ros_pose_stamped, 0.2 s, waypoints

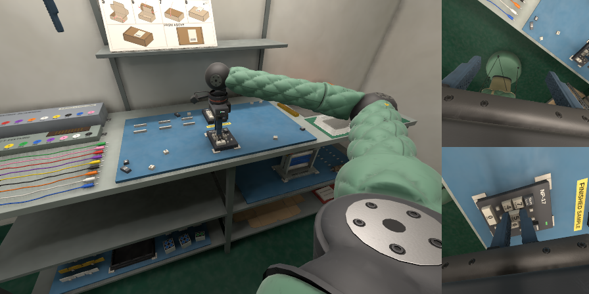R 625 -457 70, 1 0 -100, 91 -40 0, 17. L 640 -27 437, 0 0 -100, 0 -100 0, 110. Base. Camera 127 -60 462, 62 -51 -60, -64 -77 0
right_pose: {position: {x: 0.6254, y: -0.4572, z: 0.0695}, orientation: {x: 0.838, y: 0.546, z: 0.002, w: 0.002}}
right_gripper: {position: 0.0167}
left_pose: {position: {x: 0.6397, y: -0.0271, z: 0.4365}, orientation: {x: 1.000, y: 0.000, z: 0.001, w: 0.001}}
left_gripper: {position: 0.1100}
base: {forward: 0.0000, left: 0.0000, turn_left: 0.000}

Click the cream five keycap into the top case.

right_pose: {position: {x: 0.6141, y: -0.4585, z: 0.0669}, orientation: {x: 0.826, y: 0.563, z: 0.002, w: 0.000}}
right_gripper: {position: 0.0120}
left_pose: {position: {x: 0.6403, y: -0.0268, z: 0.4361}, orientation: {x: 1.000, y: 0.000, z: 0.001, w: 0.001}}
